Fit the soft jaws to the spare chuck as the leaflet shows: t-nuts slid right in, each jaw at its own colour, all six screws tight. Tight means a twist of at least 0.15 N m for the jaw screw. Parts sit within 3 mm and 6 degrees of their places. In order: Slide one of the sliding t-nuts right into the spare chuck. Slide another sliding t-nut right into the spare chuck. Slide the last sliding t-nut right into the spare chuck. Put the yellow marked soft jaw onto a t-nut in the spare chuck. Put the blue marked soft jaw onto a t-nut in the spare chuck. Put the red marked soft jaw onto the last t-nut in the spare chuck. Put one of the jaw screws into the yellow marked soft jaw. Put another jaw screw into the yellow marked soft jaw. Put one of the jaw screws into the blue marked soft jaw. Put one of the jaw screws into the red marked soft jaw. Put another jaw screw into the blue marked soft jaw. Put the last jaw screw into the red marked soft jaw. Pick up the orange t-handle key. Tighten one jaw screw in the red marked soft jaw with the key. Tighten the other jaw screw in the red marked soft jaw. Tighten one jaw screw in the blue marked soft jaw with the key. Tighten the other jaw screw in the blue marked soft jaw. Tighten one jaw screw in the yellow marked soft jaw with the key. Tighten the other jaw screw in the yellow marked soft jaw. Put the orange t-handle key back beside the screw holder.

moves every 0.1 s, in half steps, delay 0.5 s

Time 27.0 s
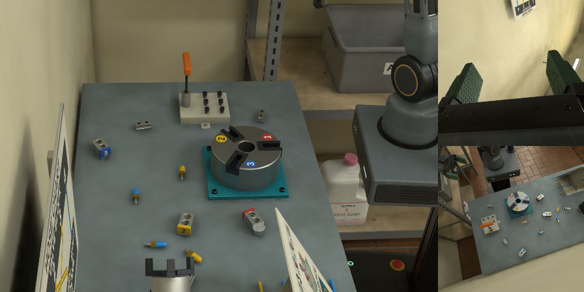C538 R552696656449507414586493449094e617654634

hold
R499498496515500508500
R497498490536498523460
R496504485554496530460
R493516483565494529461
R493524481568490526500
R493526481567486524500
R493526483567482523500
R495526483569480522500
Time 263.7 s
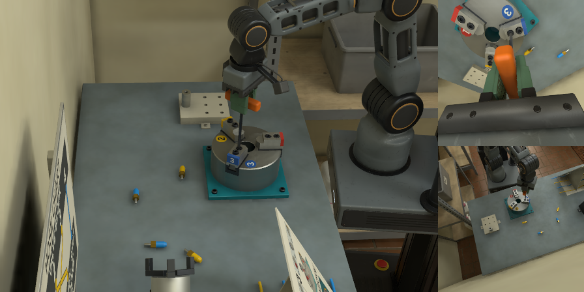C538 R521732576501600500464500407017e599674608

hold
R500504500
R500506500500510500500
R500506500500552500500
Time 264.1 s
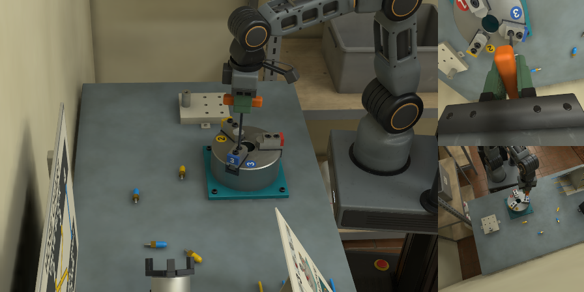C538 R521732576501600500495500400017e599674608

R500502500500596500500
R500502500500618500500
R500502500500622500500
R500502500500622500500
R500502500500622500500
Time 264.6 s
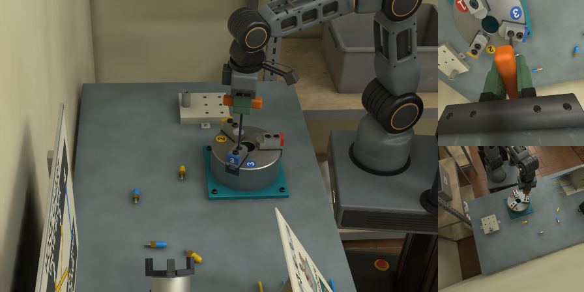C538 R521733576501600500480500402017e599674608

R500502500499622498500
R500502500499622498500
R500502500499622498500
R500502500500622500500
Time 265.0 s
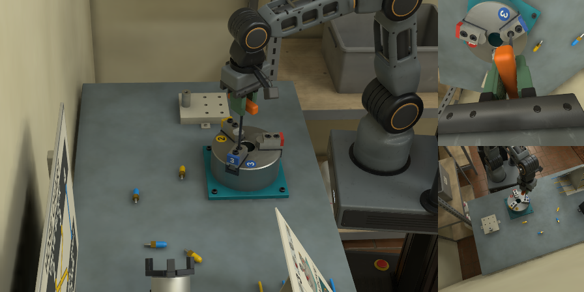C538 R521733576500600500412500453017e599674608

R500502500500624500500
R500502500499622498500
R498502501499622498500
R500502500499622498500
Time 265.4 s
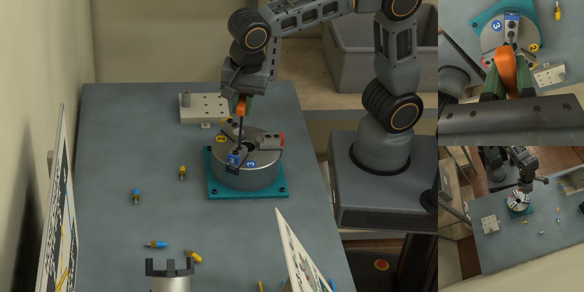C538 R521733576501600500408501539017e599674608

R500502500500622500500
R500502500500624500500
R500500500500624500500
R501500502500622500500
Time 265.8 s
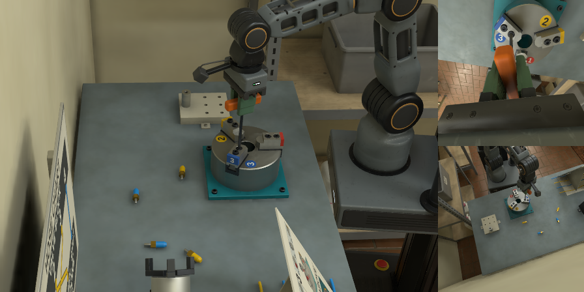C538 R521733576501600500463501593017e599674608

R501500502500622500500
R500500500500624500500
R500500500500622500500
R500500500500622500500
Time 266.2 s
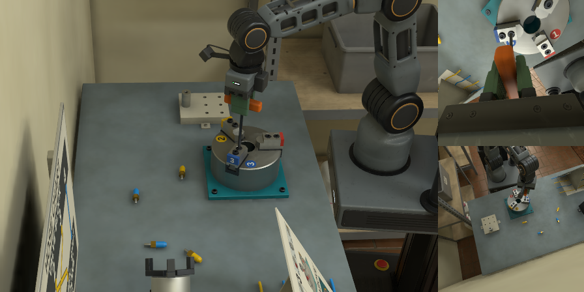C538 R521733576501600500549500587017e599674608

R500500500500624500500
R500498500500612500500
R500494500
R500492500500496500500
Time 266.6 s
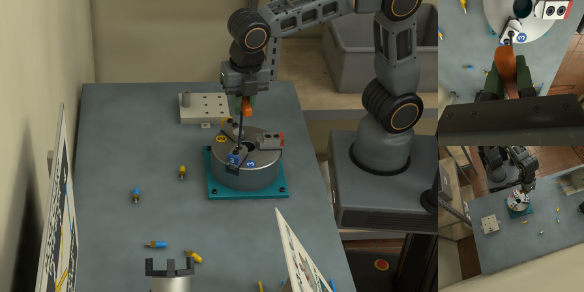C538 R521733576501600500600499505017e599674608

R500492500498438501500
R500496500500400500500
R501500502500384500500
R500500500500380500500
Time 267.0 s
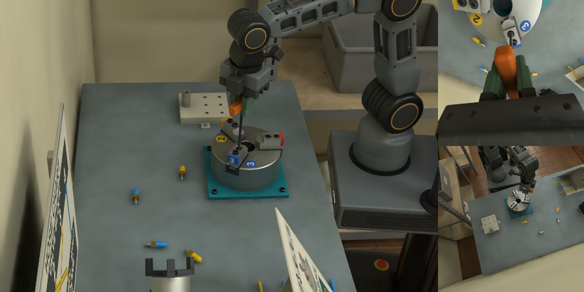C538 R521733576501600500579499439017e599674608

R500500500500380500500
R500500500500382500500
R500500500500382500500
R500500500500380500500
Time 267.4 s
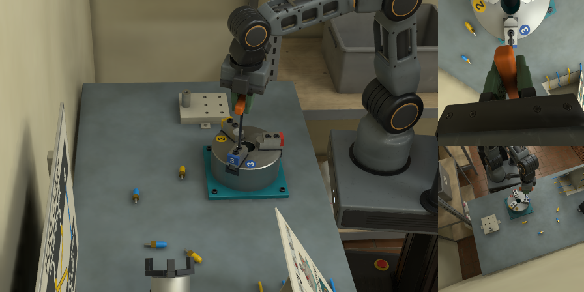C538 R521732576501600500599499485017e599674608

R500498500500380500500
R500500500500380500500
R500500500500380500500
R500500500500380500500
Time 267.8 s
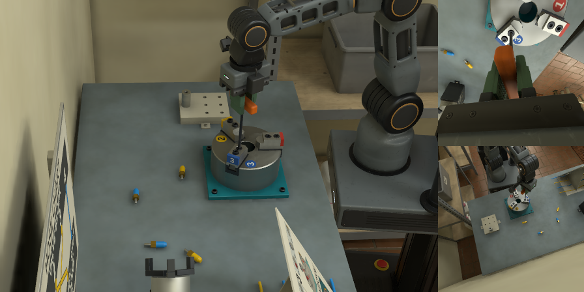C538 R521732576501600499575500566017e599674608

R500498500500380500500
R500500500500380500500
R500500500500380500500
R500500500500380500500
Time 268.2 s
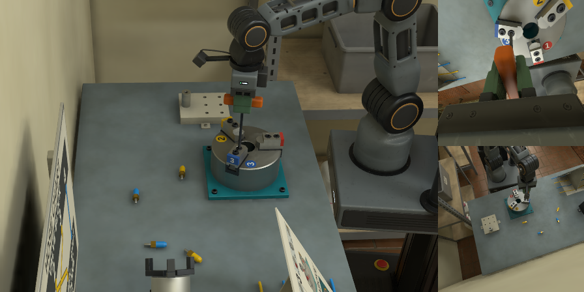C538 R521733576501600500498500600017e599674608

R500500500500380500500
R500500500500380500500
R500500500498380501500
R500498500498380501500
